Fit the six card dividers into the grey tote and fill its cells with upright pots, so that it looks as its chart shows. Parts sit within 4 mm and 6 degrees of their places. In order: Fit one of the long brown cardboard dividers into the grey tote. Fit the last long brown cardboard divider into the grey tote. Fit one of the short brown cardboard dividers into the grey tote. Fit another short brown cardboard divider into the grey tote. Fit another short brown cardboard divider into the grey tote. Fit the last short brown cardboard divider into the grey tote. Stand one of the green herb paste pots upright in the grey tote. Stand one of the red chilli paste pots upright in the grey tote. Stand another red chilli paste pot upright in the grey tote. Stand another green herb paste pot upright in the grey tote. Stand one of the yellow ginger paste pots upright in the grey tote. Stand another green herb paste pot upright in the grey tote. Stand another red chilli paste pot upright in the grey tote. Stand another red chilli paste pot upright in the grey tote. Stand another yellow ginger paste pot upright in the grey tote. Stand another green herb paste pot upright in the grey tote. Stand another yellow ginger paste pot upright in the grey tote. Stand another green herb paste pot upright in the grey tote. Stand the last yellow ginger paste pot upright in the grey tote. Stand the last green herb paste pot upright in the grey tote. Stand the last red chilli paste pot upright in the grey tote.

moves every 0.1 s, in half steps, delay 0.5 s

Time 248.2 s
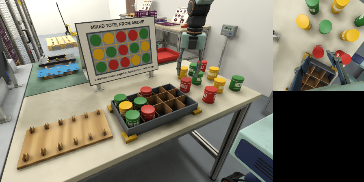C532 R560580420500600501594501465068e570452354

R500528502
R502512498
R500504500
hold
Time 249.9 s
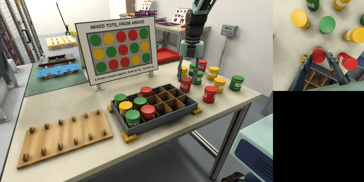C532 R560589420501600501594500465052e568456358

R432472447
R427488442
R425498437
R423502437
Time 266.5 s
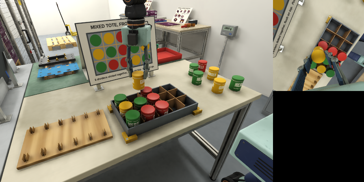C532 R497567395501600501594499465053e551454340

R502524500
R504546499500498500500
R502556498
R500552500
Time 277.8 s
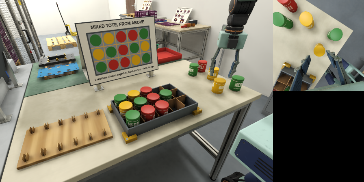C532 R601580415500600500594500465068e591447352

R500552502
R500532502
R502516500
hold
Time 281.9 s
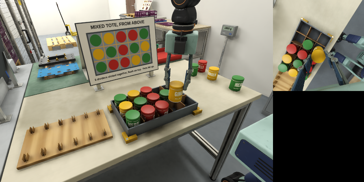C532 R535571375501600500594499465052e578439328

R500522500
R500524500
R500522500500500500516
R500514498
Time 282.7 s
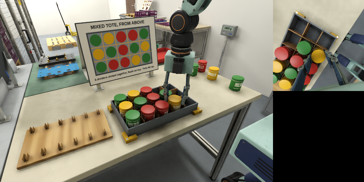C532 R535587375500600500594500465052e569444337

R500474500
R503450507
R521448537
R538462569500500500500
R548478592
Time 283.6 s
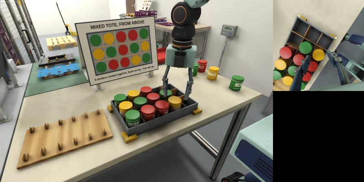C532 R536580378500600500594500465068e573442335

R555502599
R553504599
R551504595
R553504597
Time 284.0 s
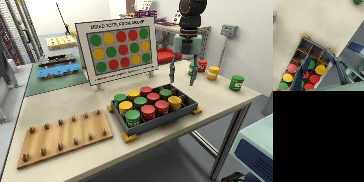C532 R548577398500600500594500465068e576445343

R553504597
R553506597
R553506597
R555506599502500500500
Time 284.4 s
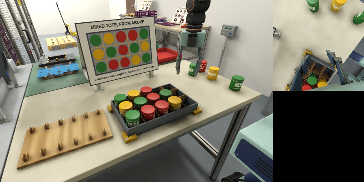C532 R560577419500600500594500465068e578450355

R551506595
R549506588
R540506572
R523502544
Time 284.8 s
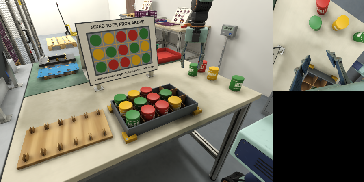C532 R571578440500600500594500465068e582459368

R509500516
hold
hold
R500528500
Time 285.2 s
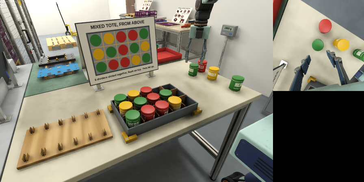C532 R583580461500600499594500466068e587473381

R500552498500502498500
R500550500
R500530500502500498500
R500514500
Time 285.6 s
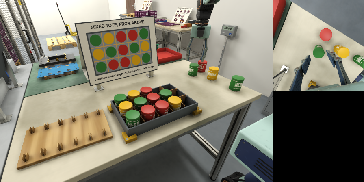C532 R586580466500600500594500466068e588477384

hold
hold
R498500500500500500477
hold
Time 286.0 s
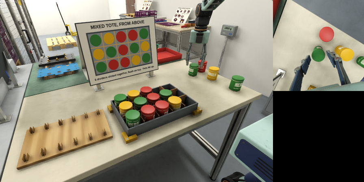C532 R586588466501600500594499465068e588481386

R500500500
hold
hold
hold
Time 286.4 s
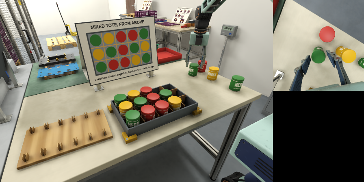C532 R586590466501600501594499465068e587481386

R500496500
R500468500500500500490
R500436500
R500408500
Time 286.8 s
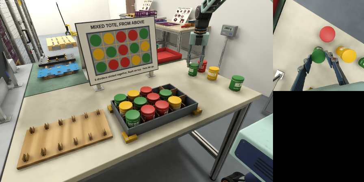C532 R586590466501600501594500465053e587481386

R495402493
R475418472
R452446447
R437472429
R432486424e480450449
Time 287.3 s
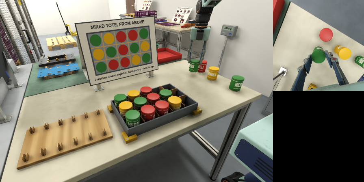C532 R586581466501600502594500465053e587478384

R431496422
R431500422
R429502422
R429504422
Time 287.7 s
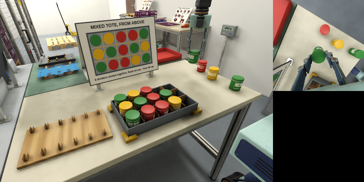C532 R579566459501600502594500465053e585467376

R431506422
R431506422
R431506422498498500500
R433508422
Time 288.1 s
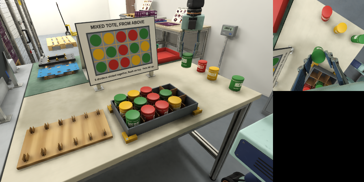C532 R564565442501600502594500465053e581456364

R439508430
R449506442
R469504465
hold
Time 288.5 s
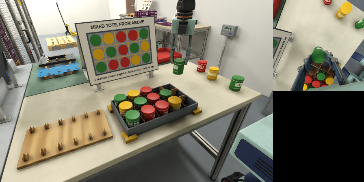C532 R548566425501600502594500465053e576451354

hold
hold
R502524500498500502500
R502548500
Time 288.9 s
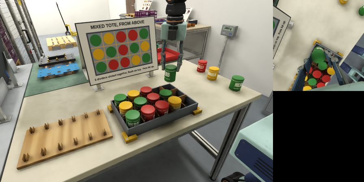C532 R536568411501600502594499465053e572448347

R502556500
R500550498
R500540498500502500500
R500530500
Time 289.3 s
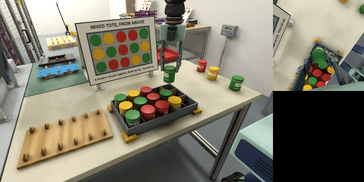C532 R535569411501600501594500465053e571448347

R500524500
R500522500
R500522500
R500522500500500500515
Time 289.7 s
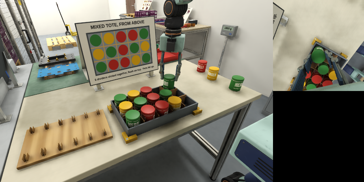C532 R536580410500600500594500465053e568452352

R500514500
hold
hold
hold
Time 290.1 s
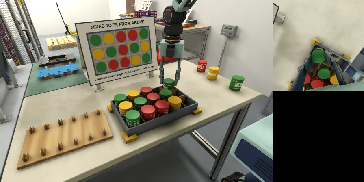C532 R536586410500600500594500465053e567454355

hold
R500472500
R505448503
R531448517
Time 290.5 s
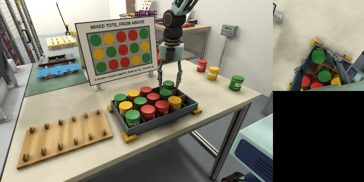C532 R536589410500600500594500465068e566456357

R562462534
R580478546
R588488549
R588498549500498500500
R586500549
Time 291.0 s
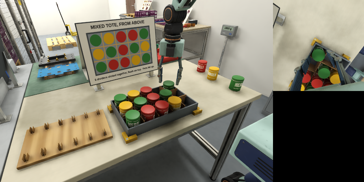C532 R536583411500600500594500465068e568453354

R588502547
R588504547
R588504549
R586504549
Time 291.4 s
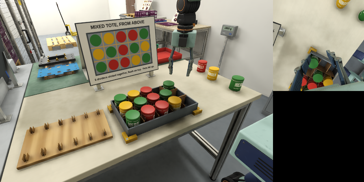C532 R552577419500600500594500465068e575451355

R590506550
R588506547
R586506549502500500500
R584506546
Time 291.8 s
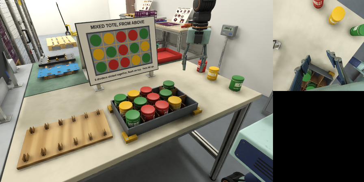C532 R572577430500600500594500466068e583453361

R579508543
R568506537
R538504522
hold
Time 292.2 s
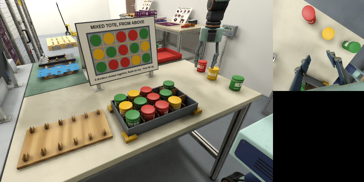C532 R591579440500600499594500466068e590458368

hold
hold
hold
hold
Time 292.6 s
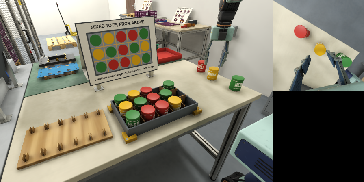C532 R608580449500600500594500466068e598464374

R500526498e507508508
R502548498500500498500e507518516
R502548500
R500530500
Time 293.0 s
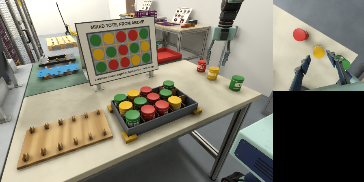C532 R609580450500600500594500466068e599465375

R500514498
R500504500
hold
R500500500500500500477
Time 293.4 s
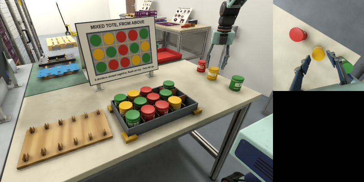C532 R610587450501600500594499466068e599467377

R500500500
hold
hold
hold
hold
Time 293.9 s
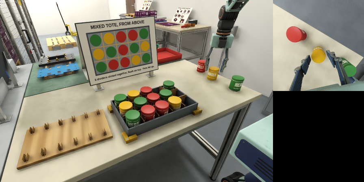C532 R610590450501600500594499466068e600469378

R500494500
R500468500
R500436500
R500410500
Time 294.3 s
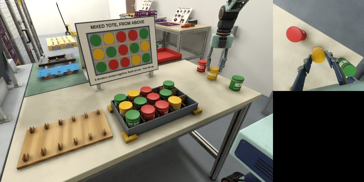C532 R610590450501600500594499466053e600469378

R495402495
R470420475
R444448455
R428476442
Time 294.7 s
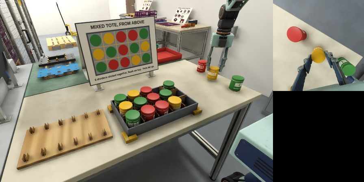C532 R610587450501600500594499466053e599467377

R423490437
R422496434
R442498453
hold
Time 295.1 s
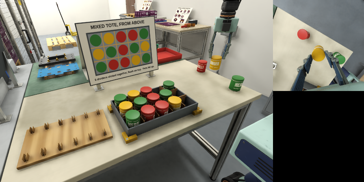C532 R607568448501600501594500466054e598459369

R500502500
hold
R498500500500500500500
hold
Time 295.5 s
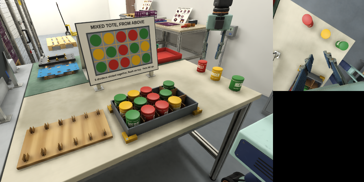C532 R591564435501600501594499466045e591450358

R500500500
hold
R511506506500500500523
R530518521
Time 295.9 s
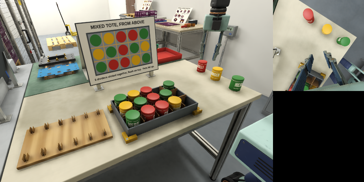C532 R588565432501600500594499466045e590449356

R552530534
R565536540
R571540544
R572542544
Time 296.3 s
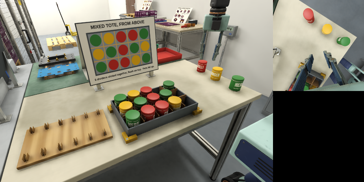C532 R588565432501600501594499466045e590449356

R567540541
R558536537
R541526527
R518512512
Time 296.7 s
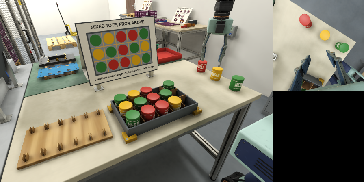C532 R597570438501600500594499466068e593454363

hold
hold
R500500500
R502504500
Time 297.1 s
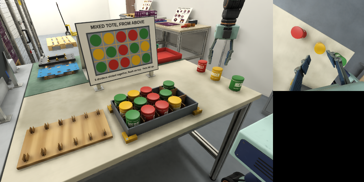C532 R612579447501600500594499466068e600463373

R502524500500502500500
R500546500
R500546500
R500530502
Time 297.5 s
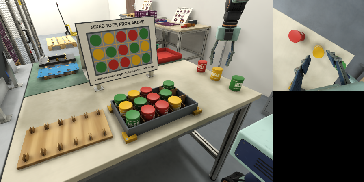C532 R614580448501600500594499466068e601464374

R500516500
hold
hold
R500498500500500500477
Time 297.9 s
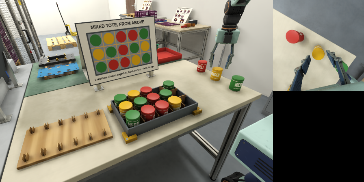C532 R614585449501600500594499465068e601466376

hold
hold
hold
hold
